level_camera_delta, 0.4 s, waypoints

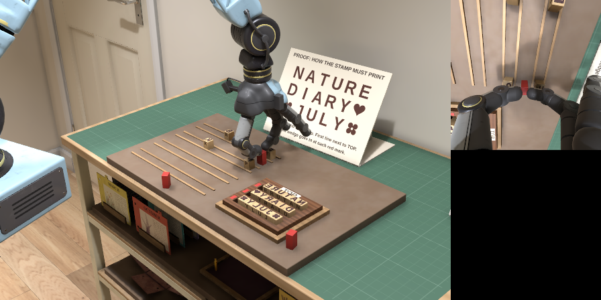R 52 644 1240, 3 100 2, 71 -4 70, 7, tips 0 -19 157, 30 118 163, 0 12 160, -30 120 161. Camera 695, -2 46 89, 100 5 0

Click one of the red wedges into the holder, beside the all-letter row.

R499472489500466500496t500501499i500495503m500498499r500495503
